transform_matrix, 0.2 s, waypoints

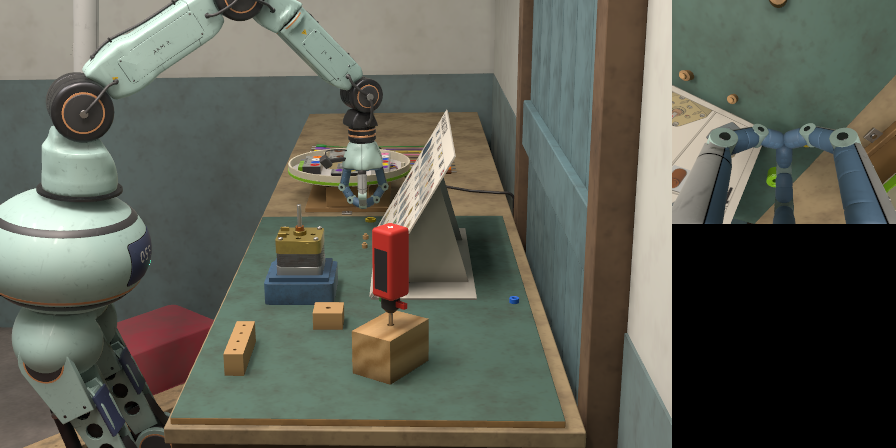R 521 237 61, 0 1 -100, -1 100 1, 0, tips 0 -8 133, 7 4 133, -7 4 133. Base. Camera 615 -1938 693, -7 95 -29, 100 6 -2
matrix: -1.000 -0.008 0.002 0.521 -0.008 1.000 0.007 0.237 -0.002 0.007 -1.000 0.061; gripper: 0.000; thumb: 0.000 -0.008 0.133; index: 0.007 0.004 0.133; middle: -0.007 0.004 0.133
base: 0.000 0.000 0.000

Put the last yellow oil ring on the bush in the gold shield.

matrix: -1.000 -0.008 0.002 0.529 -0.008 1.000 0.007 0.271 -0.002 0.007 -1.000 0.053; gripper: 0.034; thumb: 0.000 -0.025 0.133; index: 0.021 0.013 0.133; middle: -0.022 0.012 0.133
